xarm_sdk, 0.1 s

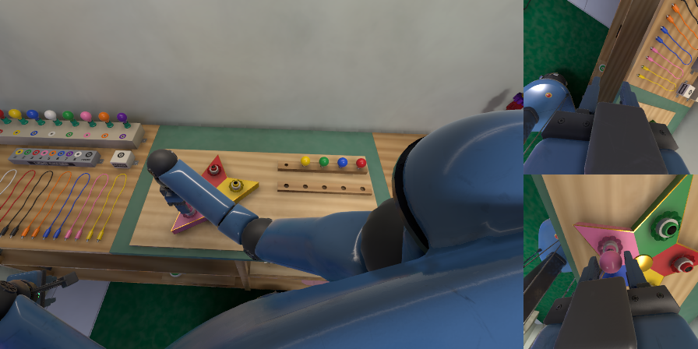R 541 12 896, 0 -1 -100, 91 -42 0, 48. L 432 390 961, 36 18 -91, 91 -29 31, 39. Base. Camera 93 -34 1617, 49 -27 -83, -48 -88 0
right.set_servo_cartesian([541.2, 11.8, 896.2, 179.9, 0.3, 65.0])
right.set_gripper_position(430)
left.set_servo_cartesian([431.7, 389.7, 961.5, 161.4, -15.4, 77.6])
left.set_gripper_position(354)
base.move(0.0, 0.0, 0.0)

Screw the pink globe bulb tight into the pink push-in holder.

right.set_servo_cartesian([541.3, 11.9, 897.0, 180.0, 0.3, 92.4])
left.set_servo_cartesian([431.6, 389.6, 961.5, 161.4, -15.4, 77.6])
base.move(0.0, -0.1, 0.0)
